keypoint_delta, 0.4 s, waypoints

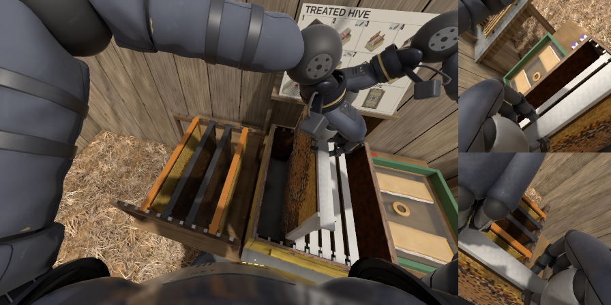R 257 306 355, 4 99 13, -95 0 30, 8, tips 14 32 123, 15 65 124, 6 45 63, -10 43 56, -22 42 51. L 217 306 224, 3 99 12, -96 -1 29, 9, tips 16 -30 124, 16 -63 125, 7 -45 62, -10 -43 56, -22 -42 51. Base. Head 0 54. Camera 805, 0 81 58, 100 0 0

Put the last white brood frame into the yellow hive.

R500649499493501501508501496t506538481i508460478m500500500r500499500l500500500 L499648502509500499492499504t503460479i507540477m500501501r500500500l500500500 B500500500
